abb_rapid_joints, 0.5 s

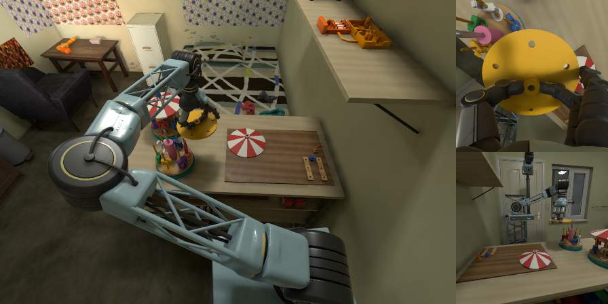R joints -74 68 -88 99 68 84 27, 671 286 274, 1 -2 -100, 64 -77 2, 23, tips 0 -25 157, 30 97 175, 0 21 160, -30 97 175. Torso joints 533. Camera 14 198 897, 61 -5 -79, -8 -100 0
MoveAbsJ [-74.1,68.2,-87.9,98.8,68.2,83.7,26.7], vmax, fine, tool0;
g_MoveTo 23.1;
Set_thumb [0.0,-25.3,157.0];
Set_index [30.3,96.6,175.4];
Set_middle [0.0,21.1,159.6];
Set_ring [-30.3,96.5,175.3];
Set_torso [533.1];

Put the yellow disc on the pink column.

MoveAbsJ [-79.5,68.6,-88.5,89.9,68.2,87.9,40.1], vmax, fine, tool0;
g_MoveTo 8.5;
Set_thumb [0.0,-8.2,147.9];
Set_index [30.3,95.7,175.8];
Set_middle [0.0,-7.2,142.2];
Set_ring [-30.3,94.7,176.1];
Set_torso [534.0];
